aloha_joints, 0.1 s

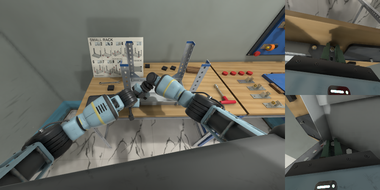R joints 75 9 -61 42 99 -71 -161, 579 -14 24, -12 71 -69, -12 -70 -70, 12. L joints 69 8 -72 82 28 -83 55, 544 -3 20, 44 -1 -90, 18 98 7, 18. Torso joints 478. Base. Head -10 49. Camera 140 -14 576, 65 -11 -75, -17 -99 0
[1.206, 0.144, -1.256, 1.424, 0.493, -1.445, 0.966, 0.16, 1.305, 0.159, -1.061, 0.728, 1.731, -1.231, -2.803, 0.11, 0.478, 0.000, 0.000, 0.000, -0.172, 0.851]

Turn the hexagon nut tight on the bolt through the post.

[1.074, 0.298, -1.062, 1.516, 0.723, -1.126, 0.891, 0.16, 1.304, 0.159, -1.062, 0.727, 1.730, -1.230, -2.804, 0.00, 0.478, 0.000, 0.000, 0.000, -0.175, 0.850]
